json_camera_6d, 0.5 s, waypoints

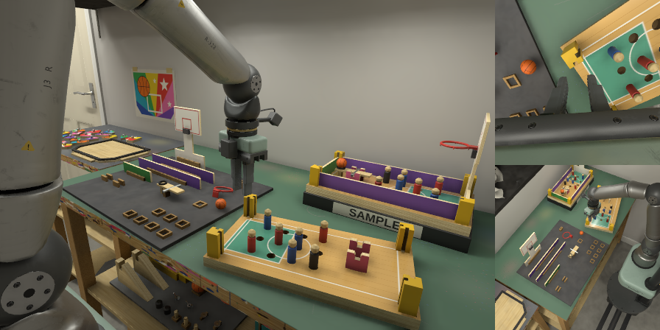R -12 49 672, -1 94 33, 63 26 -73, 26. Base. Camera 1221, 1 -94 -33
{"arm": {"position": [-0.012, 0.049, 0.672], "rotation": [0.776, -0.202, 0.597, 0.630, 0.257, -0.733], "gripper": 0.026}, "base": [0.000, 0.000, 0.000]}

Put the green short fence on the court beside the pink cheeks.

{"arm": {"position": [-0.119, 0.020, 0.758], "rotation": [0.306, -0.312, 0.899, 0.952, 0.106, -0.288], "gripper": 0.026}, "base": [0.000, 0.000, 0.000]}
